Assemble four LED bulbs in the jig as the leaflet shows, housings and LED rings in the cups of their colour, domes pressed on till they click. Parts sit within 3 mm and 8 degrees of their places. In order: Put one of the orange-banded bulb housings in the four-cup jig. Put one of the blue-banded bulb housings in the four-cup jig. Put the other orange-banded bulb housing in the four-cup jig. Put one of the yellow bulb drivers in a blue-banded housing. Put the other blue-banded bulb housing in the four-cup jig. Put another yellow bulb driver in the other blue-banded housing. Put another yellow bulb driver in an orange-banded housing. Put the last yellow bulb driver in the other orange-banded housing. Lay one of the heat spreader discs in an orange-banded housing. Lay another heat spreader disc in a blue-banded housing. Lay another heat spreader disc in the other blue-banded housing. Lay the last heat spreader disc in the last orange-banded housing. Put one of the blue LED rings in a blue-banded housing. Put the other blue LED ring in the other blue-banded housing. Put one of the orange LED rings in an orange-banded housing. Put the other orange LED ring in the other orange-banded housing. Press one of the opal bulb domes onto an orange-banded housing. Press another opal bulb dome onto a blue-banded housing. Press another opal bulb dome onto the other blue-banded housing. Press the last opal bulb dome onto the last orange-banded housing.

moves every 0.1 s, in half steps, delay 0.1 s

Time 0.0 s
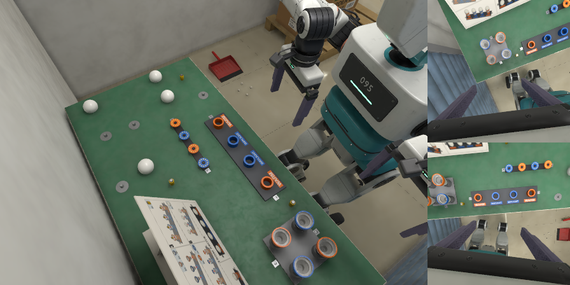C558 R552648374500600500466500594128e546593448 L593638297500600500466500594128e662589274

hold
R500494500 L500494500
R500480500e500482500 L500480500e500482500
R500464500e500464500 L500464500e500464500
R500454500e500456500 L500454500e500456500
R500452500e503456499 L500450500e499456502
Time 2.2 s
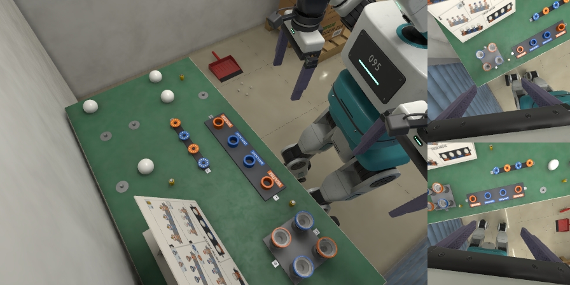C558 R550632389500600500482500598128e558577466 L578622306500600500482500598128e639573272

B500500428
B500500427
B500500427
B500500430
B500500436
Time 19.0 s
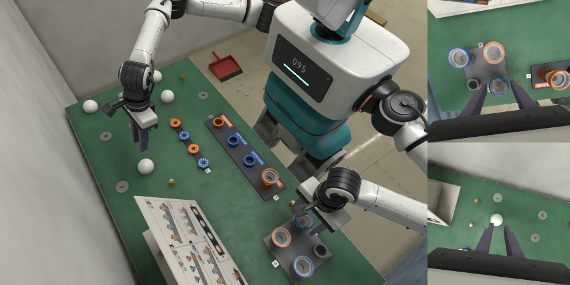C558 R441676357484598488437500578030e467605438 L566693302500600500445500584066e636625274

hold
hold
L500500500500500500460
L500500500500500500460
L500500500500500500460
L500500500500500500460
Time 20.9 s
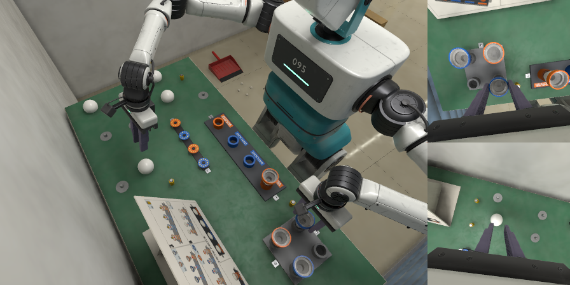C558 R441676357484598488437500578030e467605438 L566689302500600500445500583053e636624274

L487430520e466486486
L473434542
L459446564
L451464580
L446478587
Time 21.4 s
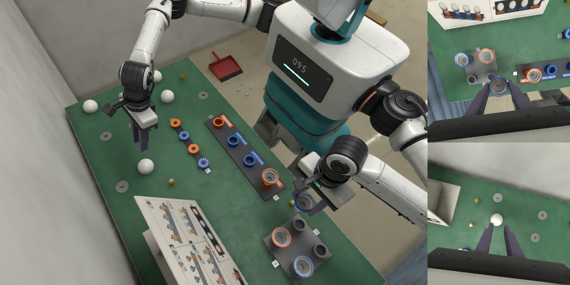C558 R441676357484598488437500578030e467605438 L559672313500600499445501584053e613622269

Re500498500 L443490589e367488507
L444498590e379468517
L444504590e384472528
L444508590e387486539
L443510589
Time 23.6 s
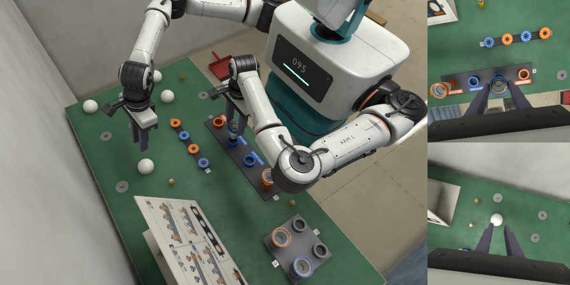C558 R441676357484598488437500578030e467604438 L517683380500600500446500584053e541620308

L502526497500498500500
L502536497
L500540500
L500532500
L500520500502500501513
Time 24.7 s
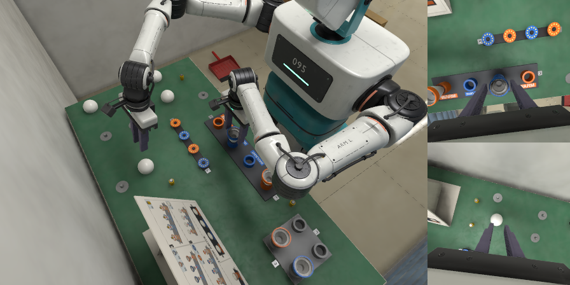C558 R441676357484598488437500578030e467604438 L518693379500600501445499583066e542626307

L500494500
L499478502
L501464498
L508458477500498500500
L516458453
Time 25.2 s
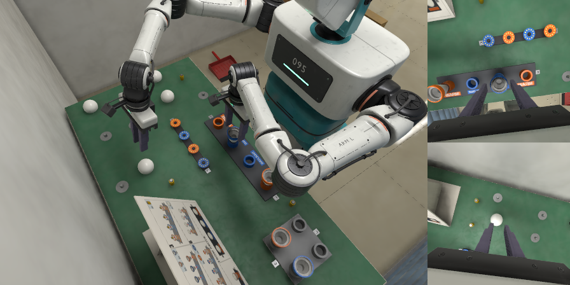C558 R441676357484598488437500578030e467604438 L518686377500600500445500584066e542622306

L523470431501496498500
L529480414500494496500
L532486406500494496500
L530492405502494497500
L530496405502494497500
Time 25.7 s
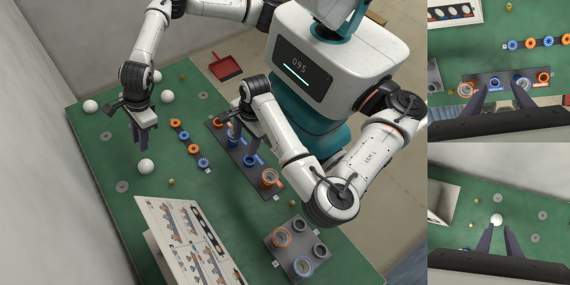C558 R441676357484598488437500578030e467605438 L526680354502600502441500581066e559620286

L532498406500494496500
L532500406499494497500
L532500406499494497500
L532500406500494496500
L529502407500494496500
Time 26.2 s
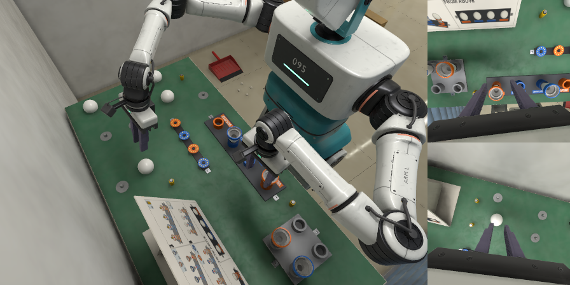C558 R441676357484598488437500578030e467605438 L535680328504600504437500577066e585622273

L529502407499494497500e589494476
L530502405501494498500
L530504405502494497500
L531506408500494496500
L527506417499494497500
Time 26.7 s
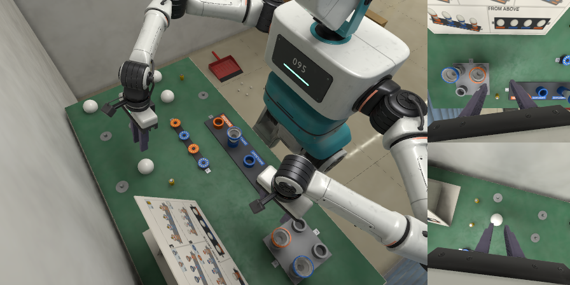C558 R441676357484598488437500578030e467605438 L543681302506600506432500574066e608622269

L522506433498494499500
L516508453498496499500
L510508470
L505506484
L500502496500500500500
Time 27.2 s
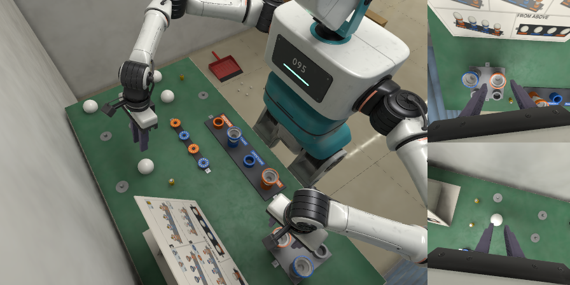C558 R441676357484598488437500578030e467605438 L547683290507600506430500572066e616623269

hold
hold
L500500500
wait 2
L502518501
L504536500501498498500
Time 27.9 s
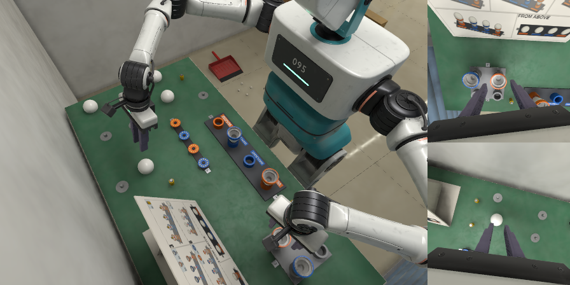C558 R441676357484598488437500578030e467605438 L547685290507600506430500572066e616623269

L504542500
L500538500
L500526500
L500514500
hold
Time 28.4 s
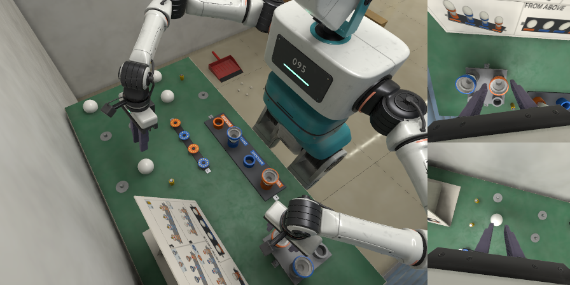C558 R441676357484598488437500578030e467605438 L548693290508599507430500571066e616626269

hold
L500500500500500500460
L500500500500500500460
L500500500500500500460
hold
L500500500500500500460
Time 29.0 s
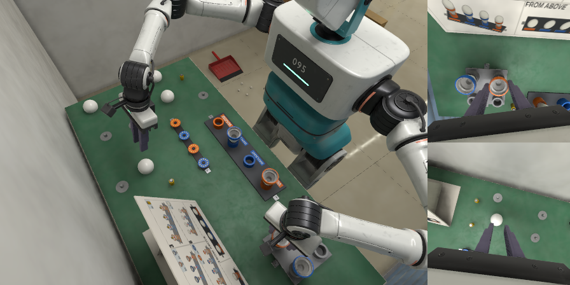C558 R441676357484598488437500578030e467605438 L548693290508599507430500571053e616626269

L500500500500500500490
L500500500500500500490
L500500500500500500490
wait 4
L499496502
L497490501501502503500
L498470499
L498452503
L492448523e482478498
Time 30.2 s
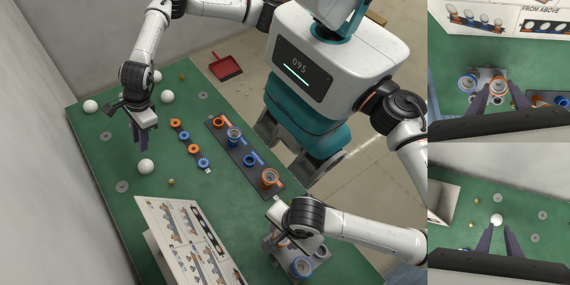C558 R441676357484598488437500578030e467605438 L548687290506600507430499572053e617624269

L484452547
L473460568
L467466584
L464472589
L466474590
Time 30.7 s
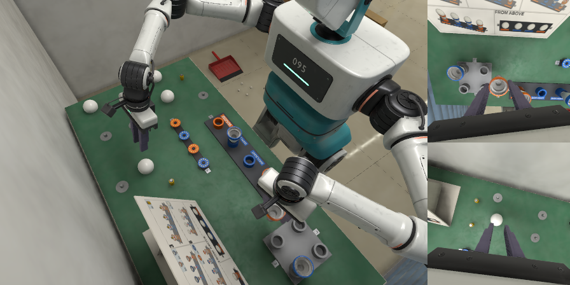C558 R441676357484598488437500578030e467604438 L540676309507600506430500572053e601620269

L465476592
L465478592e415480521
L464480593
L462482592
L465482592
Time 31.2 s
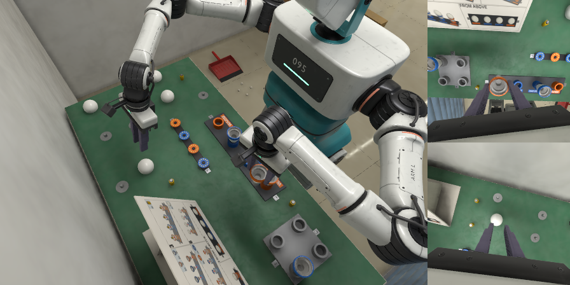C558 R441676357484598488437500578030e467604438 L530670335507600507430500572053e576616276

L465482592
L465484592
L464486593
L464488593e432476565
L464490593e436480570
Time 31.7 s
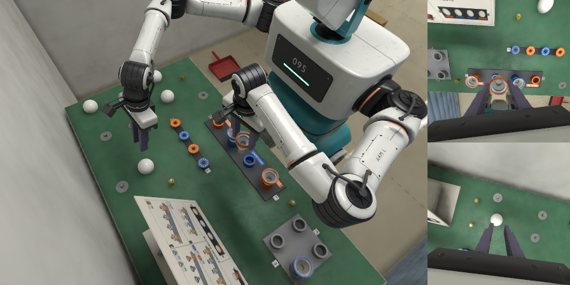C558 R441676357484598488437500578030e467605438 L520666361507600507430500572053e554611293

L462494592e441488574
L462500592
L465508592
L465516592
L465530587
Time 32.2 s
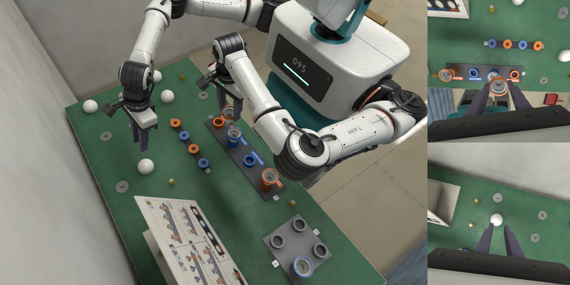C558 R441676357484598488437500578030e467604438 L510667387507600506430501572053e538609315

L467544577
L476554556
L484558535
L492548516
L495534504
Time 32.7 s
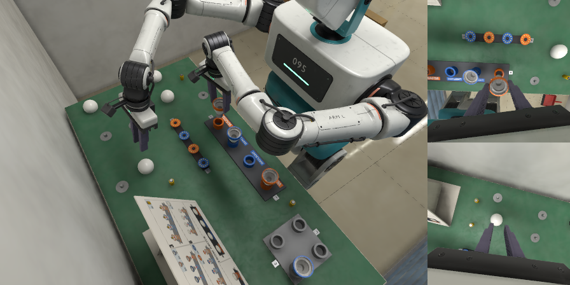C558 R441676357484598488437500578030e467604438 L504680400507600507430500572053e533615329

L499518502
L500506500
hold
hold
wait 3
L499514497
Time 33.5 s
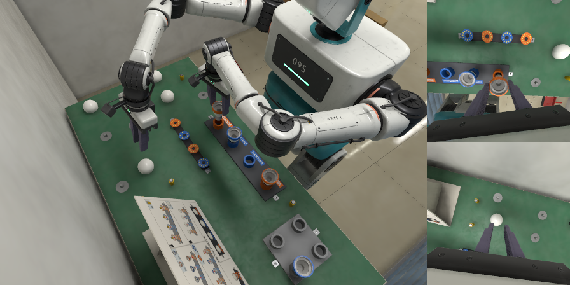C558 R441676357484598488437500578030e467604438 L504683401507600507430499572053e533616328

L499530497498498499500
L500538500
L500538500
L498530499
L500522500500500500514
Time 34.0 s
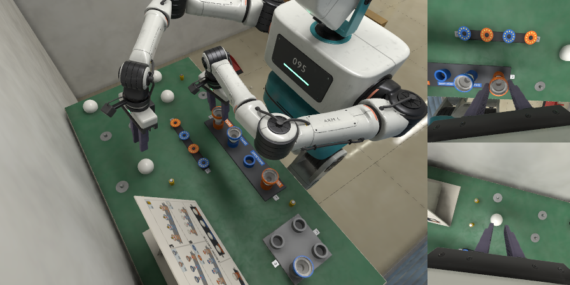C558 R441676357484598488437500578030e467604438 L504692400507600506430500571053e533621329

L500512500
hold
hold
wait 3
R500494493
R499488483
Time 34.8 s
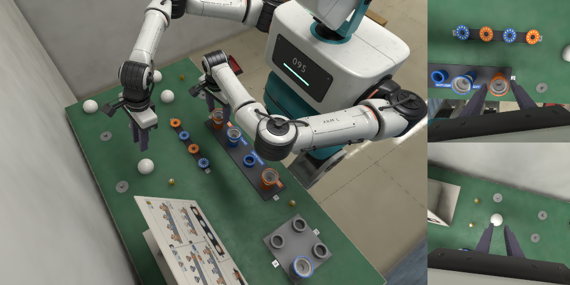C558 R441676357484598488437500578030e467604438 L504693400507600506430501571067e533622329

R501488477 L500496500
R501492472 L500492500
R501498462 L500478500
R500504455 L500464496
R499510450 L512460474
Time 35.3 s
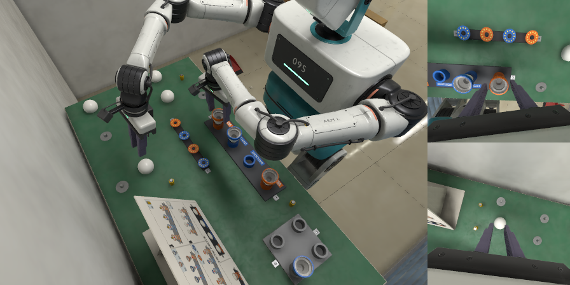C558 R441674348485598488437500578030e469605428 L504690400507600506430500571067e533619328

R500514448 L525464447500502500500
R502516444 L532470421500504500500
R501518443 L539480406499506502500
R500526448 L542488401
R499532454497502501500 L543492399497504501500
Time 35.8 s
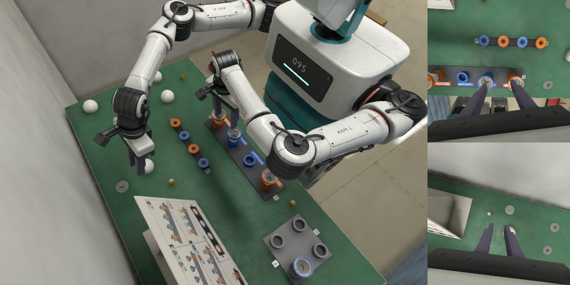C558 R441679334485598488437500578030e475610412 L512682381505600506432499573067e542615306

R500536460 L543494399498506499500
R501536465 L543496399498506499500
R501536472 L545500401496504500500
R499536483 L543500399496504500500
R498530489 L543500399497504501500
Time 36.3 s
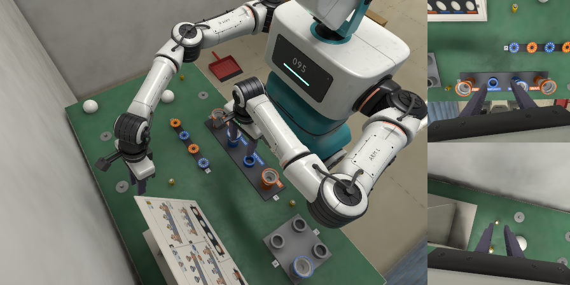C558 R442689324485598487438501578030e480617401 L525680353504600504435500576067e563615284

R498526492 L543500399498504499500
R500520496 L543500399498504499500
R498516499 L543502399497504501500e601500461
R500510500 L543502399497506501500e606496468
L542500401497506501500
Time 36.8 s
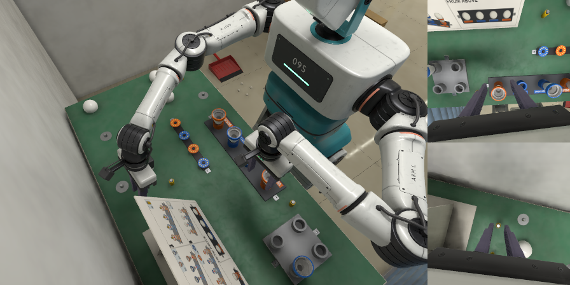C558 R441695323485598487438500578030e482620400 L537681325503600503438499579067e592616271

L542502401497504501500
L543502399497504501500
L543502399497504501500
L543502399497504501500
L542504401497504501500
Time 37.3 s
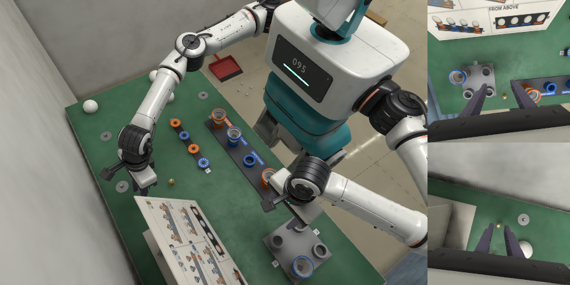C558 R441695323485598487438500578030e482620400 L549681298501600502442499581067e620619270

L541506403497504501500
L537506412497504501500
L530506427497504501500
L522508448
L514508466497500501500
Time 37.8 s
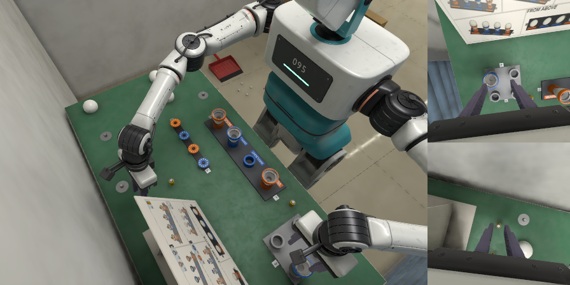C558 R441695323485598487438501578030e482620400 L559682274500600501445499583067e634620273

L505504484
hold
L500500500
hold
hold
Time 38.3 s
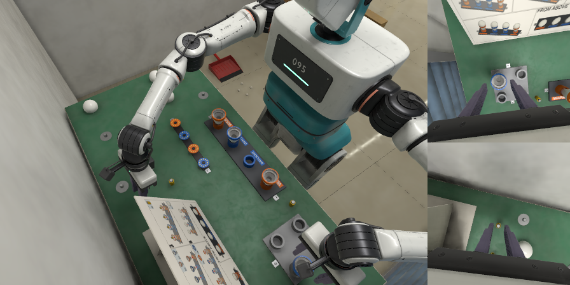C558 R441695323485598487438500578030e482620400 L560683271500600500445500583067e635620274

R499520497 L497516501500502500500
R499540497502498501500 L497534501
R498540499 L498542499
R500526500 L500538500
R499516502 L500524500
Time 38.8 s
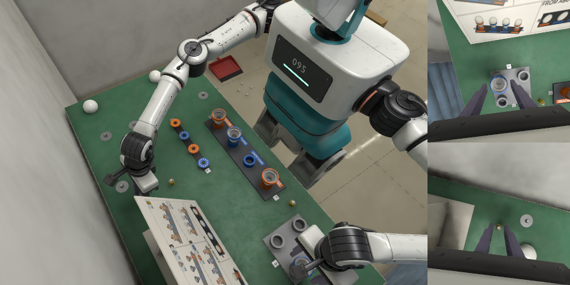C558 R441702322484598488437500578030e483625398 L560691271500600500446500584067e635622273

R500510500 L500512500
L500506500
hold
R500500500
R500500500500500500470 L500500500500500500460
L500500500500500500460
L500500500500500500460
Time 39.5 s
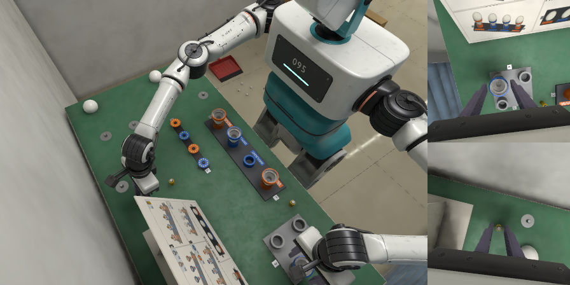C558 R441704322484598488437500578030e483626398 L560693271500600500446500584067e635622273

hold
R500502500 L500500500500500500460
L500500500500500500490
L500500500500500500490
L500500500500500500490
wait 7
R499500502 L500498500
R499496502499502497500 L500490500
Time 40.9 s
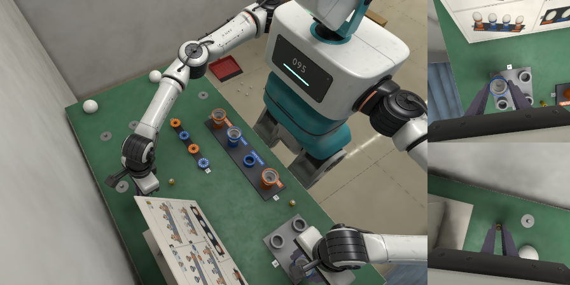C558 R441704322484598488437500578015e483626398 L560693271500600500446500584053e635622274

R499482502 L500470500
R500470500500500500500 L499450502e501486498
R500476500e497486501 L487442513e486482496
Re499494502 L473446528
R500502500 L452466548
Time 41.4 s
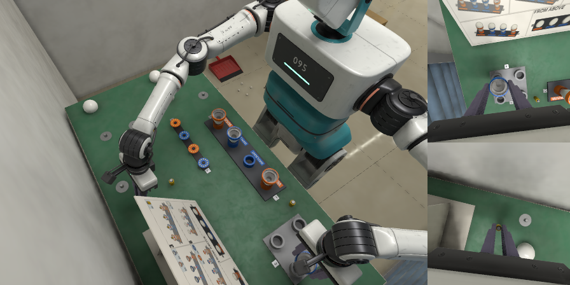C558 R441699323485598488437500578015e483623398 L557681274500600500446500584053e632619273

L438486567
L440496582e423490486
L447502590e430486491
L455502592e431494493
L460502595e428500497
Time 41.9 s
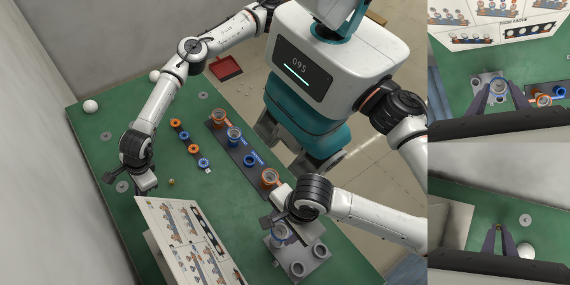C558 R441699323485598488437500578015e483623398 L542679296500600499446501584053e611617269

L464502596e425494502
L468502598
L469502599
L472502599
L475502598
